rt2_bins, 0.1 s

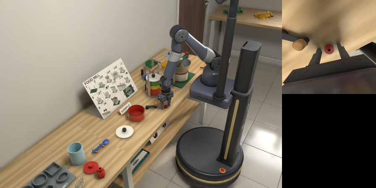R 282 287 16, 0 0 -100, -31 -95 0, 54. Base. Camera -469 1530 1182, 50 -64 -59, -81 -58 -5

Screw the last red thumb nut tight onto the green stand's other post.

0 128 128 128 129 128 128 223 128 128 128
